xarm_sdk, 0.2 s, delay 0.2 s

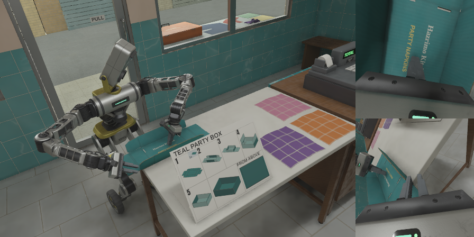R 544 -190 890, 32 77 -55, 63 -61 -48, 15. L 469 73 857, -4 -34 -94, -99 14 -1, 0. Base. Camera 1429 -540 1732, -69 49 -54, 63 77 -10
right.set_servo_cartesian([544.5, -189.6, 890.0, -138.9, -42.8, 15.6])
right.set_gripper_position(114)
left.set_servo_cartesian([468.5, 72.9, 857.5, -179.6, -20.2, -98.2])
left.set_gripper_position(0)
base.move(0.0, 0.0, 0.0)

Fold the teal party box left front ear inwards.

right.set_servo_cartesian([551.7, -188.0, 890.1, -145.4, -30.3, 10.6])
right.set_gripper_position(84)
left.set_servo_cartesian([468.1, 72.9, 851.6, -179.9, -20.1, -98.3])
